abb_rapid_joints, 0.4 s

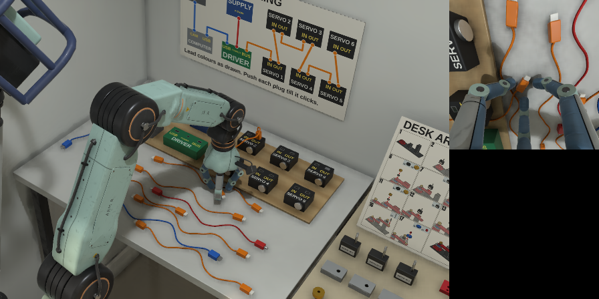R joints 6 7 102 2 57 -156, 455 -44 23, -1 0 -100, -85 52 1, 34, tips 0 -25 147, 21 13 147, -22 12 147. Torso joints 56. Base. Camera -564 -673 1152, 66 40 -64, 56 -83 5
MoveAbsJ [6.1,7.4,102.1,1.8,57.2,-155.5], vmax, fine, tool0;
g_MoveTo 34.1;
Set_thumb [0.0,-25.2,146.8];
Set_index [21.5,12.7,146.9];
Set_middle [-21.6,12.5,146.8];
Set_torso [56.0];
Set_base [0.0,0.0,0.0];

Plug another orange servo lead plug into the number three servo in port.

MoveAbsJ [6.1,8.2,103.0,1.9,55.4,-155.6], vmax, fine, tool0;
Set_thumb [0.0,-26.0,147.0];
Set_index [21.6,12.7,146.5];
Set_middle [-21.4,12.5,146.7];
